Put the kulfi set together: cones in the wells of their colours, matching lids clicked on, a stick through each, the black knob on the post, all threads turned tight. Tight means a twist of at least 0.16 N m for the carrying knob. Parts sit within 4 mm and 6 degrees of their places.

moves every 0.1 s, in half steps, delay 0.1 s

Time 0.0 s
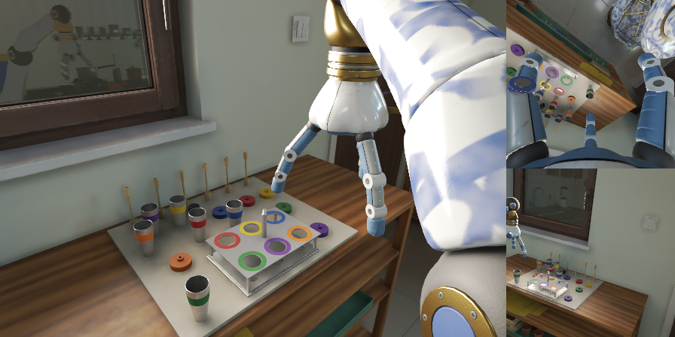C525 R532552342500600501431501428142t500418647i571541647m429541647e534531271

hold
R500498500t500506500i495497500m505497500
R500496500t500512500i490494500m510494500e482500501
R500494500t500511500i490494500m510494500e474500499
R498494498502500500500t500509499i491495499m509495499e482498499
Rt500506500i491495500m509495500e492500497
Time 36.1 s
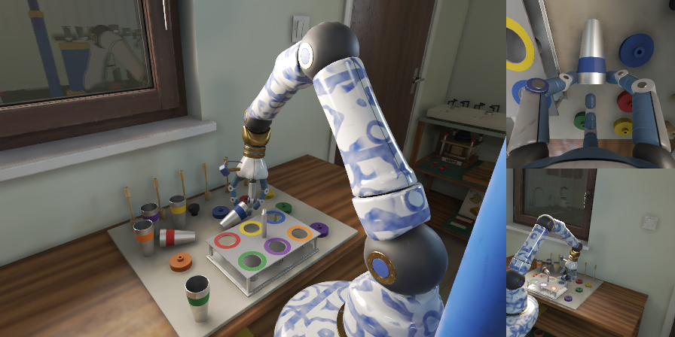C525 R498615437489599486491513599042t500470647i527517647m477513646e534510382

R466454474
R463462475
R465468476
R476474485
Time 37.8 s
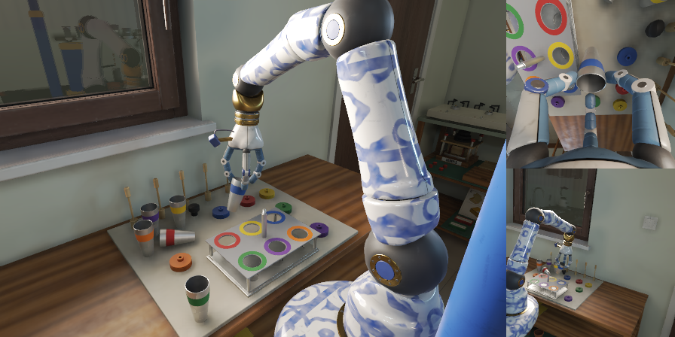C525 R500591428499600496490504599041t500470646i526516646m478512645e540500365

R570476477525496471500
R564480479524496470500
R554488482522496473500
R542506487514498483500
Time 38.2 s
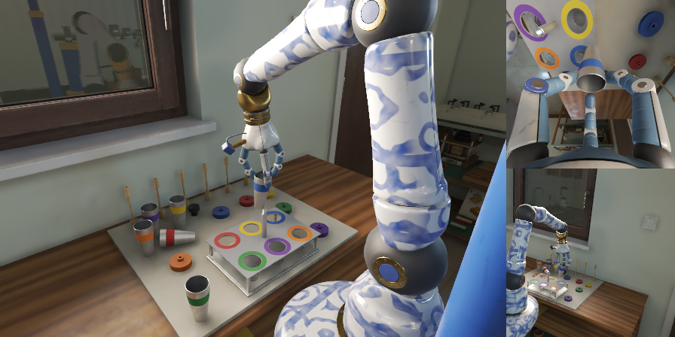C525 R514586424519597514487489598041t500470646i526516646m478512645e547496354

R533520491
R519524495
R506520497
R500512500
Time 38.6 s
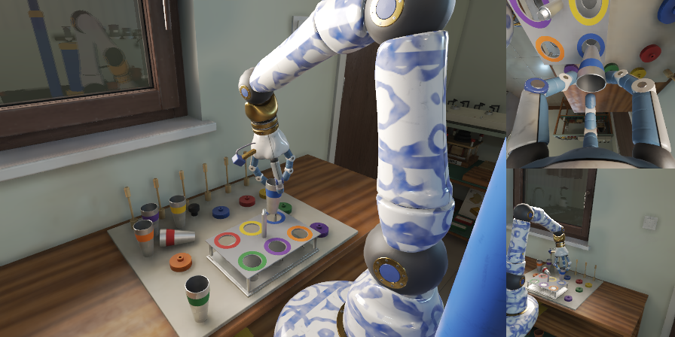C525 R518591422522596516486487598041t500470646i526516646m478512645e549496353

hold
R500500500
hold
hold
hold
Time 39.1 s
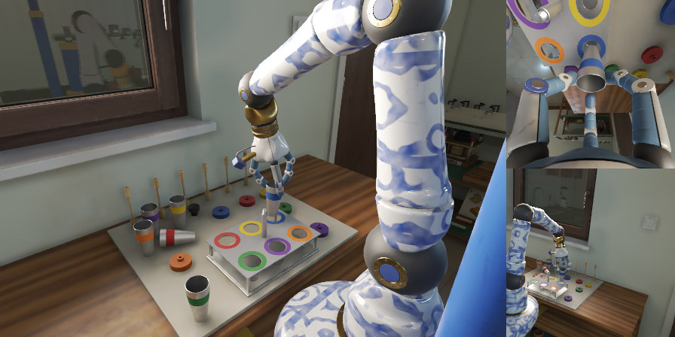C525 R518591423522596516486487598041t500470646i526516646m478512645e548496353

R500508500502500496500
R500522500503500495500
R498538499501500494500
R500550500501500494500
